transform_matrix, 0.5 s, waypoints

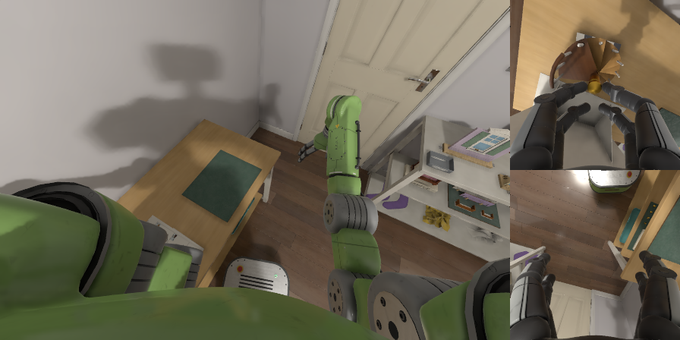R 568 -177 277, 0 0 -100, 0 100 0, 126, tips 18 -74 147, 18 74 147, -18 74 147, -18 -74 147. L 62 642 227, 1 -7 -100, 100 9 1, 20, tips 19 17 146, 18 -19 146, -18 -14 146, -18 14 146. Base. Camera 100 14 871, 53 9 -85, 17 -99 0
right matrix: -1.000 0.000 -0.001 0.568 0.000 1.000 -0.001 -0.177 0.001 -0.001 -1.000 0.277; gripper: 0.126; thumb: 0.018 -0.074 0.147; index: 0.018 0.074 0.147; middle: -0.018 0.074 0.147; ring: -0.018 -0.074 0.147
left matrix: -0.088 0.996 0.012 0.062 0.994 0.089 -0.068 0.642 -0.069 0.006 -0.998 0.227; gripper: 0.020; thumb: 0.019 0.017 0.146; index: 0.018 -0.019 0.146; middle: -0.018 -0.014 0.146; ring: -0.018 0.014 0.146
base: 0.000 0.000 0.000

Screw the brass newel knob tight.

right matrix: -1.000 0.000 -0.001 0.568 0.000 1.000 0.000 -0.177 0.001 0.000 -1.000 0.277
left matrix: -0.088 0.996 0.010 0.062 0.994 0.088 -0.069 0.641 -0.070 0.004 -0.998 0.226; gripper: 0.026; thumb: 0.019 0.021 0.147; index: 0.018 -0.022 0.147; middle: -0.018 -0.007 0.147; ring: -0.018 0.007 0.147
